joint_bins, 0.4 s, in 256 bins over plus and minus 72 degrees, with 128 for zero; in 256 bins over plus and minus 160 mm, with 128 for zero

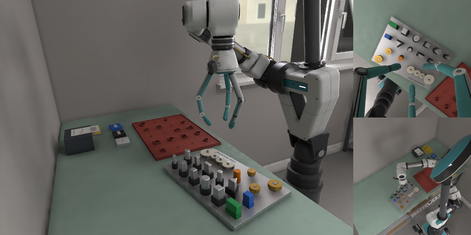R joints 137 7 -102 79 -54 91 -36, 491 125 1047, 0 0 -100, 25 -97 0, 59, tips 0 -37 199, 31 18 199, -31 18 200. Torso joints 208. Base. Camera 806 703 1301, -28 -90 -34, -95 31 -5

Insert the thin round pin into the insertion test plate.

done
